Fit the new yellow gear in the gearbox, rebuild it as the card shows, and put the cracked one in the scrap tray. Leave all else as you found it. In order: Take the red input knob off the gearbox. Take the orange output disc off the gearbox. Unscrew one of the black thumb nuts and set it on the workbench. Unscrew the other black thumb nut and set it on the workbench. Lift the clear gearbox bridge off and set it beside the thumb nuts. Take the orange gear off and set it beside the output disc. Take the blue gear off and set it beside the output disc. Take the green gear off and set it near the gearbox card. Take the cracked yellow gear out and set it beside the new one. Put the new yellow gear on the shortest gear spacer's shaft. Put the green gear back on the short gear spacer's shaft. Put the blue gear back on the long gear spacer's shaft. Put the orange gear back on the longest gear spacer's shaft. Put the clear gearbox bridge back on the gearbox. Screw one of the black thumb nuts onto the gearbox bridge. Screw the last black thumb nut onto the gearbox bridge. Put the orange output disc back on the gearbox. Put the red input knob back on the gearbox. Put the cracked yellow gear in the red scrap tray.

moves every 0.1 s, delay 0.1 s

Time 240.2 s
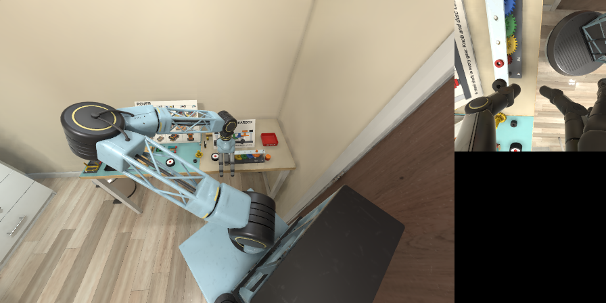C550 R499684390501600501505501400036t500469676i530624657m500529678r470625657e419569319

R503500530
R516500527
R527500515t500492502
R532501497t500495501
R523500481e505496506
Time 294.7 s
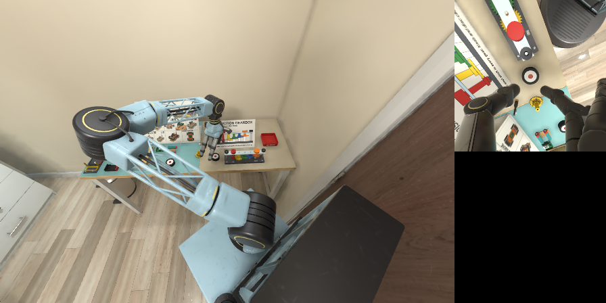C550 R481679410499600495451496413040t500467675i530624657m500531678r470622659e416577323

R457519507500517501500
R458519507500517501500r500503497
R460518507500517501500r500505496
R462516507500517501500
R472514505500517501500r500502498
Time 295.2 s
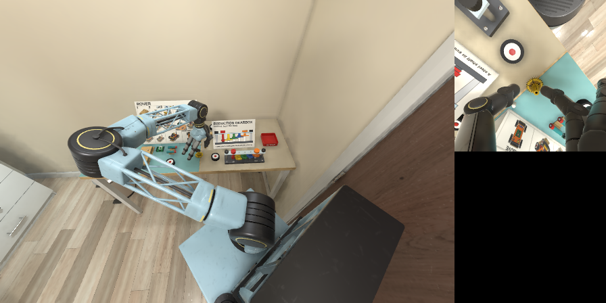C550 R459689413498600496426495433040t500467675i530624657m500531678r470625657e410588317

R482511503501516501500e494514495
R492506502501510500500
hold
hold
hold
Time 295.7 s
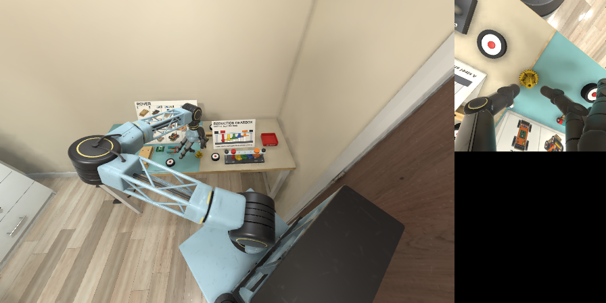C550 R454692414497600497416496446040t500467675i530624657m500531678r470625657e408592315

hold
R501505500t500501501m500498500
R501511500t500504501m500495500
R500514500t500504500
R500514501i500499501m500495499r500499501
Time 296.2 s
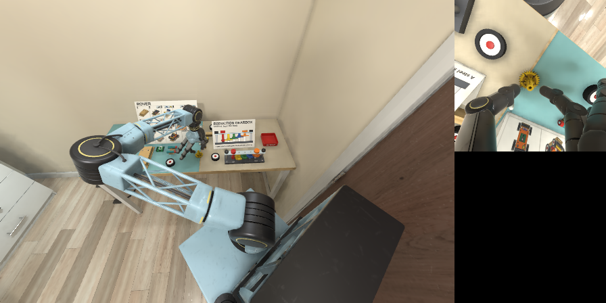C550 R454695414497600497416496445034t500470676i530624657m500527678r470625657e408593316

R500511501t500510497i500495505m500486495r500495504
R500508500t500502500i500501500m500499500r500500499
R500504499500500501500m500503501r500502499
Rt500497501
hold
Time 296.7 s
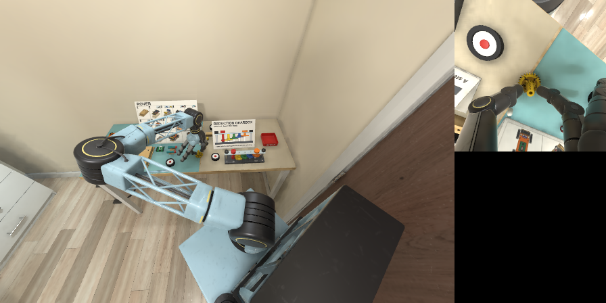C550 R454699414497600497416495446027t500473676i530624658m500524677r470625657e408595317

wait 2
R499499500t500503500m500498500
Rt500504500m500496500
Rt500504500
Rt500504500m500496500
Rt500504500m500496500
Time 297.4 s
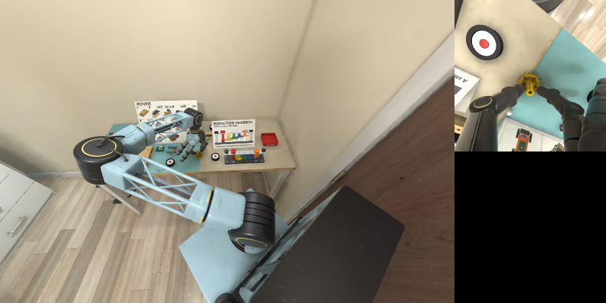C550 R454699414496600497416495446022t500476676i530624658m500521678r470625657e408595317

Rt500504500m500496500
Rt500504500m500496500
Rt500504500m500496500
Rt500504500m500496500
R500499499t500499500m500501500
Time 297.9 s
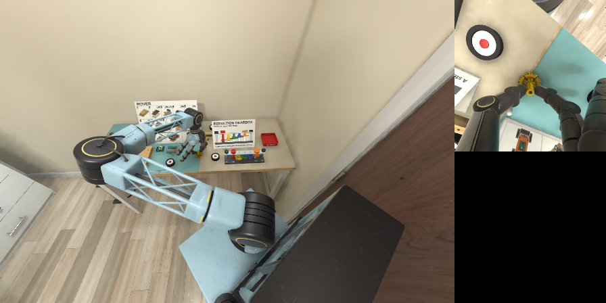C550 R454699414496600497416495446012t500481676i530624658m500516678r470625657e408595317

R500495499t500504498i500499500m500493497r500498502
R501491500t500510496i500496504m500484493r500493506
R507488502500499500500t500514495i500492506m500479491r500493506
R516485505500498500500t500513495i500492506r500492506
R528482508500497500500t500513495i500492506r500492506e507492515
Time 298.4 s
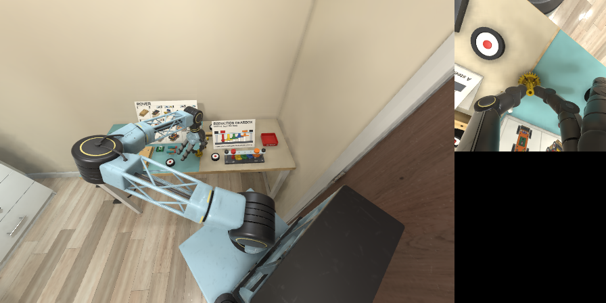C550 R456695415496600497417495445008t500483675i530617664m500514677r470619662e409592318

R538480511500497500500i500492505r500492506
R545479513500497500500i500492505r500492505
R548477514500497500500i500492505r500492505
R548477513500497499500i500492505r500492505e518488530
R548476513500497499500i500493504r500492505e519489530
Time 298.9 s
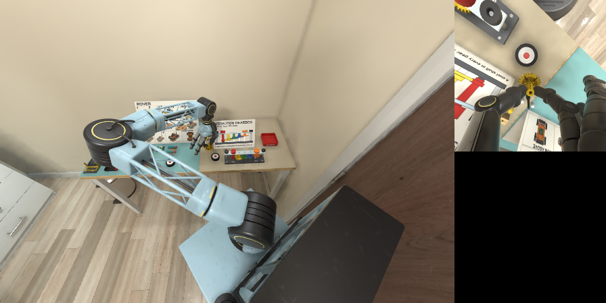C550 R477684421496600497420495440008t500483675i530605672m500514677r470607670e417584332

R549476514500497499500i500496502r500492504e521489532
R550476515500498500500e523487532
R549476514500497500500i500498501r500496502e525487531
R548477513500497499500i500498501r500496501
R548477513500497499500
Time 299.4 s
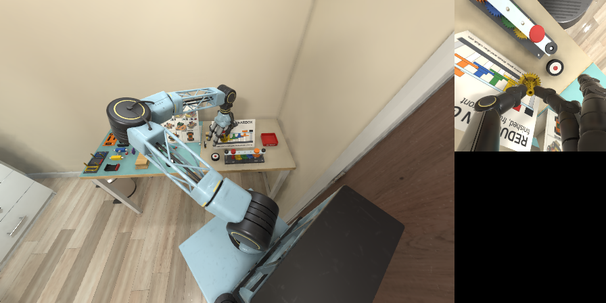C550 R503671428497600496424495435008t500483675i530599675m500514677r470597675e430577349

R548479514500497500500
R549481514500497500500
R549483514e530494529
R548486513500498499500e530498529
R548489514500497499500e532498528
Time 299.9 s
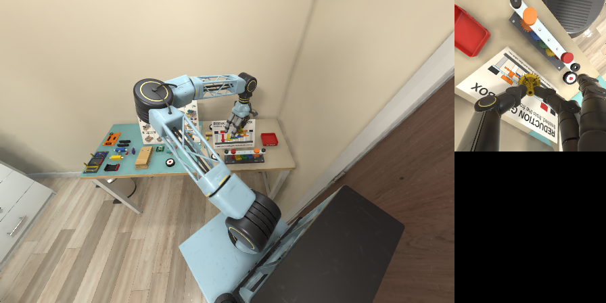C550 R529660436497600496427495432008t500483675i530598675m500514677r470594676e447573366

R548493514501497500500e534497527
R548497513501497500500e535500527
R548504513501497499500e535505528
R548510514501497499500e536509528
R548519514501497500500
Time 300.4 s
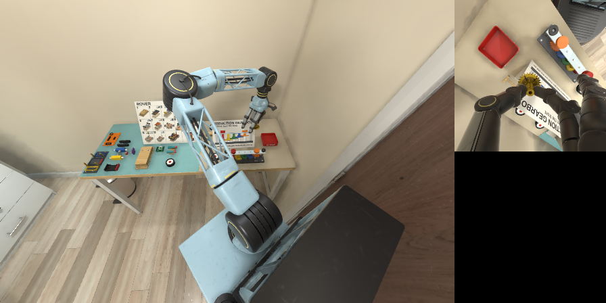C550 R555659443497600496432495427008t500483675i530598675m500514677r470594676e466574381

R548525513500497500500
R546531513500497499500
R542534512501497499500
R532535509502497499500
R520534505501497499500
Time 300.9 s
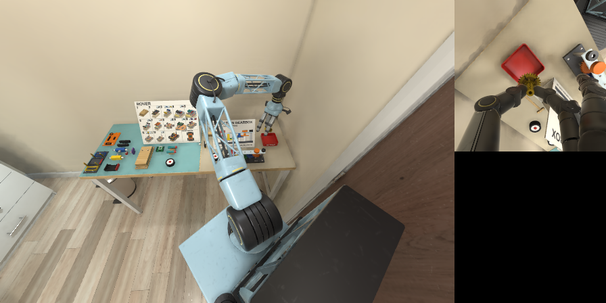C550 R579675450497600495436494423008t500483675i530598675m500514677r470594676e486583394

R508530503e505518509
R502523501e500513505
R499513500501500500500e498507502
hold
hold
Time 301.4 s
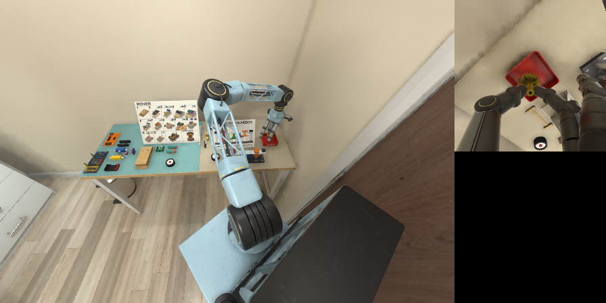C550 R583687451498600495438495422008t500483675i530598675m500514677r470594676e487590397

hold
R500505499
R500511499
R500516498
R499516498
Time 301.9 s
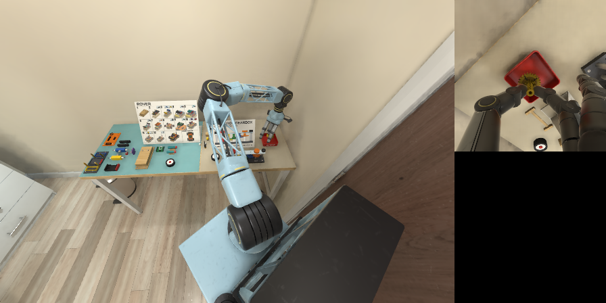C550 R583690451498600495438495422008t500483675i530598675m500514677r470594676e487591398

R499516498
R499515498
R500512498
R500508498
R500504499
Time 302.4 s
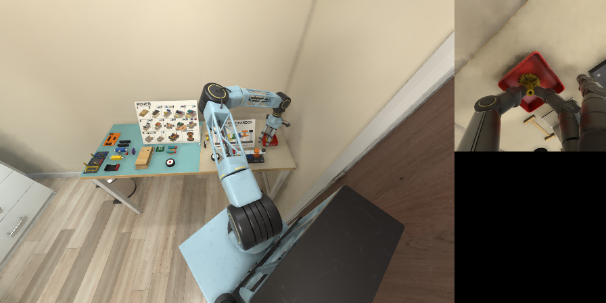C550 R582698450498600495437495422008t500483675i530598675m500514677r470594676e487595399

hold
hold
Rt500510496i500499500m500485494
Rt500503499m500495499
Rt500499500i500501500m500501500
Ri500501500
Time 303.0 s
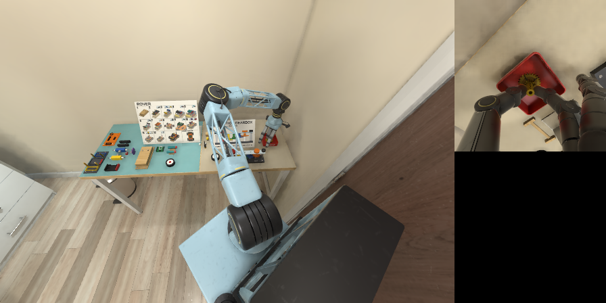C550 R582698450498600496437495422010t500482675i530597676m500515678r470594676e487595399

Rt500499500
R500499500t500499500m500500499
R500494500t500497500i500503498m500503500r500504498
R500486500t500492500i500511494m500508500r500512494
R500473499t500489500i500516491m500511501r500516491
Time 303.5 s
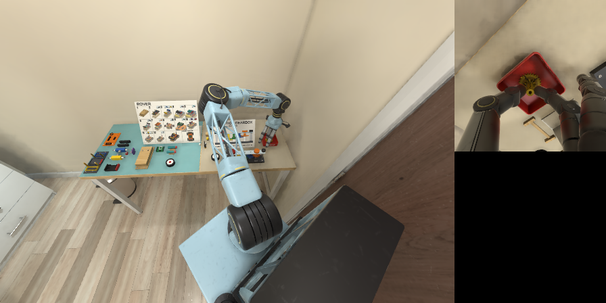C550 R582697450498600496437495422015t500480676i530599675m500518677r470596675e487593398

R500461499t500488500i500519487m500512500r500520488
R500453499t500491500i500515489m500509500r500514491e497478491
R500450500t500494500r500509494e498479491
R500453500500500500500i500506495r500507495e499479491
R501459499i500503497r500506495
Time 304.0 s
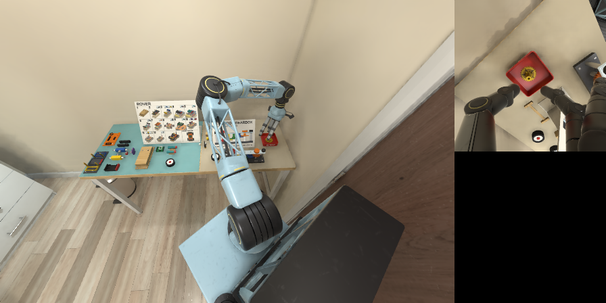C550 R582674450498600496438496422042t500466676i530621660m500532678r470618662e486581394

R501476499r500505496
hold
hold
hold
hold
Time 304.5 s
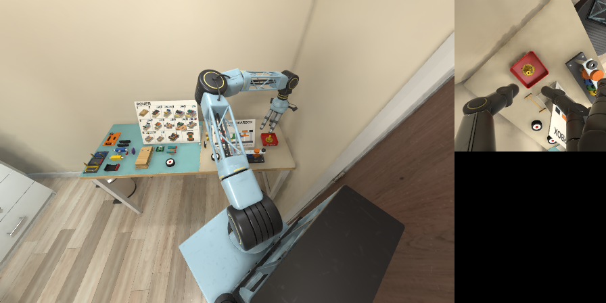C550 R583666450498600496438496422044t500465676i530624657m500532678r470625657e486578393

hold
hold
hold
hold
hold
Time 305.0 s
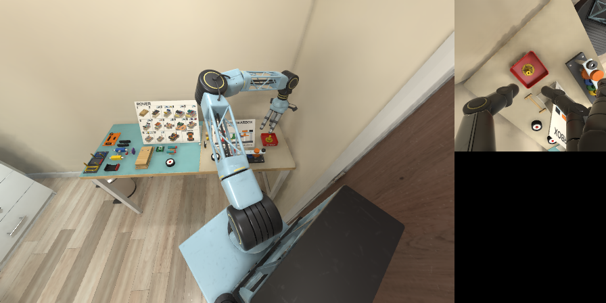C550 R583666450498600496438496422044t500465676i530624657m500532678r470625657e486578393

hold
hold
hold
hold
hold
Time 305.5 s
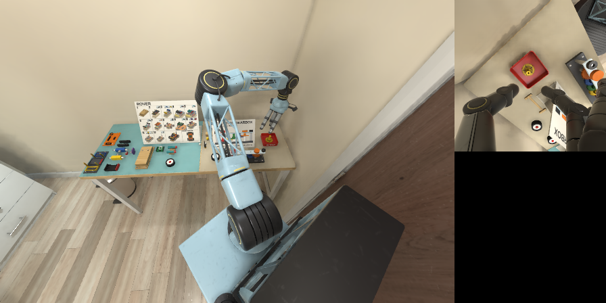C550 R583666450498600496438496422044t500465676i530624657m500532678r470625657e486578393

done
